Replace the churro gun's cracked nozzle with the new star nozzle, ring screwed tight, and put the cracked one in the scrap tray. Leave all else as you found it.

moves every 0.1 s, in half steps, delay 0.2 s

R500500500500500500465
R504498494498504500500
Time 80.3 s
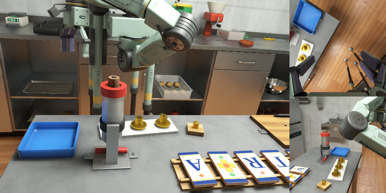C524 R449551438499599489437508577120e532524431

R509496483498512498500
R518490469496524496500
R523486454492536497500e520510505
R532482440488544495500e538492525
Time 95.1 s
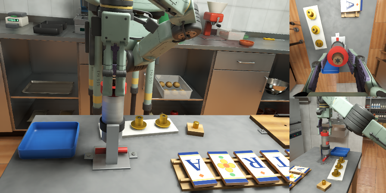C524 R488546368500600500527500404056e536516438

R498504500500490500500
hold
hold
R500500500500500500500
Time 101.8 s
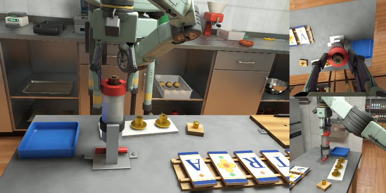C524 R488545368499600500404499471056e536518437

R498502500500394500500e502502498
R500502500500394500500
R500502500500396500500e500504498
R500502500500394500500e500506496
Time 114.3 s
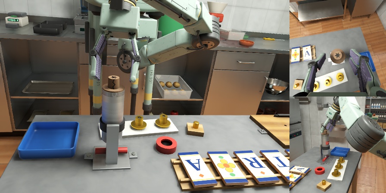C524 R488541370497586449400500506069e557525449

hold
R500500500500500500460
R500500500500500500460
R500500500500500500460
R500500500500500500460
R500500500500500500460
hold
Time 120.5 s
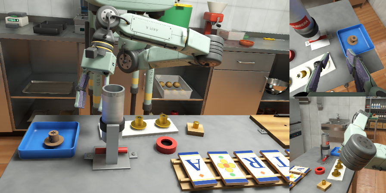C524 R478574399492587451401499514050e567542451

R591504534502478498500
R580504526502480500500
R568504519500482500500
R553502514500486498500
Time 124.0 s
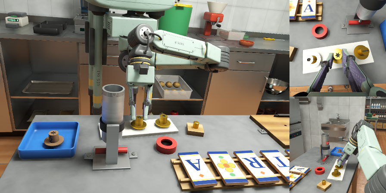C524 R505585405505587451400500490023e581553473

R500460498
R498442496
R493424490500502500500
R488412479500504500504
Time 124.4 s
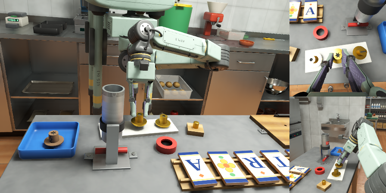C524 R505579404505587451400500490024e580549472

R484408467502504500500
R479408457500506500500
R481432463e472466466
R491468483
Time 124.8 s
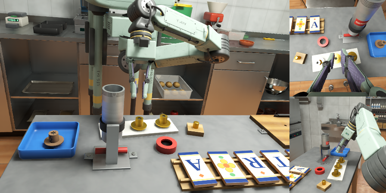C524 R502560399503588452400500493018e574537466

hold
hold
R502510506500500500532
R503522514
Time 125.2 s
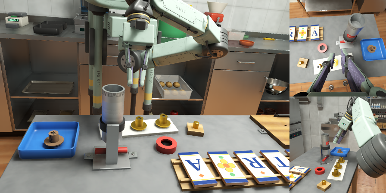C524 R500553395503587451400500494018e572536464

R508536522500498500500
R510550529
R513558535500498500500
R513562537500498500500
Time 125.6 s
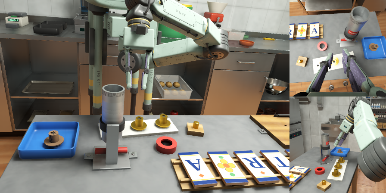C524 R502560400503587451400500493039e575540467

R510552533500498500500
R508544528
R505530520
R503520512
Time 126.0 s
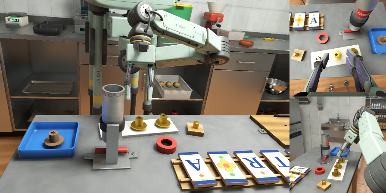C524 R504572407504587451400500492050e580546473

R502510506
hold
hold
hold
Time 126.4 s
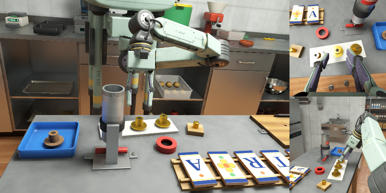C524 R505575409504587451400500492050e581548475

hold
R502512494500498500500
R503524486
R503534482e501524490
R502540478
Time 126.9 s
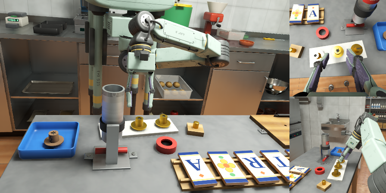C524 R505578407504587451400500491050e581549474

R501532482
R501520488
R500510496
hold
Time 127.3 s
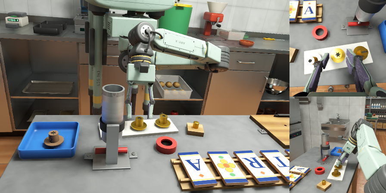C524 R505584403504587451400500491050e581553472

R500500500
hold
hold
R500500500500500500468
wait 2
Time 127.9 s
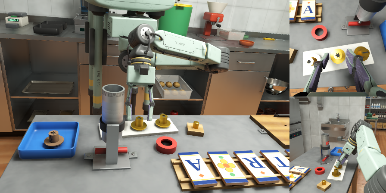C524 R505584403504587451400500491050e581554472

hold
hold
hold
hold
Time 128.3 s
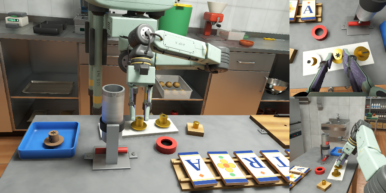C524 R505584403504587451400500491024e581554472

hold
R500492500500500500493
R500480500500500500504
R500462498
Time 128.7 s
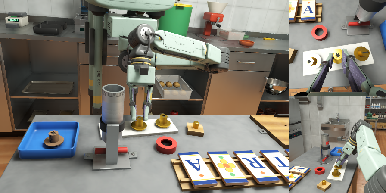C524 R505584403504587451400500491023e581553472

R498442498
R493424490
R488414479500502500500
R484406467500504500500
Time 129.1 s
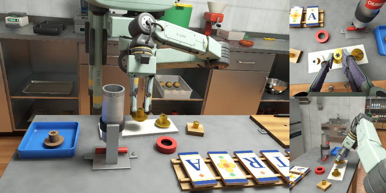C524 R505572403504587451400500491023e579547471

R479408459500506500500
R475412454500506498500
R472414448500508500500e457456453
R470422444498508500500
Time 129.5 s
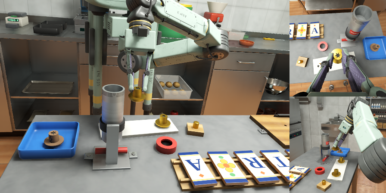C524 R500552394503588452400500495023e571535463

R468428438498508500500
R465436432498508500500
R465452432498508500500
R470476438498508500500
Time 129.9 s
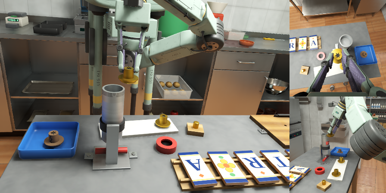C524 R493535379499588452400500502023e561526453

R475506454496506500500
R484522471496504500500
R495526486
R498518498
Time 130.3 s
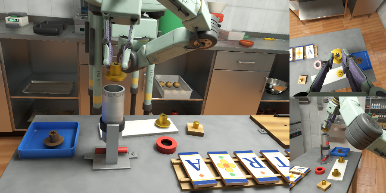C524 R488536371497587451400500506023e555525447

hold
hold
R502500500
hold
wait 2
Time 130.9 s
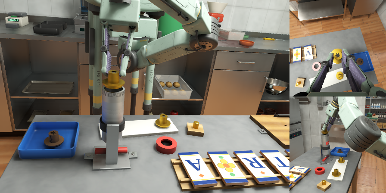C524 R488538370497587451400500506023e555526447

R500502500
R500506500
R500510500
R500512502
R500512502
R500512500
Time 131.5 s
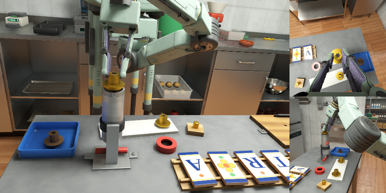C524 R488540370497587451400500506023e556527447

R500508498
R500504500
R500500500
hold
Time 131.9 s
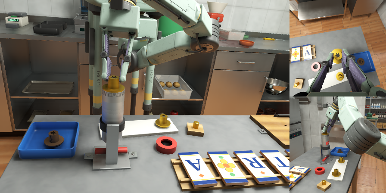C524 R488541370497587451400500506023e556528447

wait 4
R500500500500500500540
R500500500502500500540
R500500500502500500540
R500500500500500500540
R500500500500500500538
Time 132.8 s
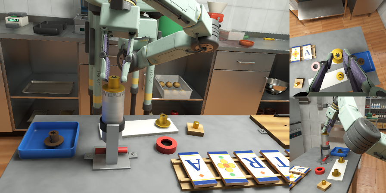C524 R488541370497587452400500506041e556527447

hold
hold
hold
hold
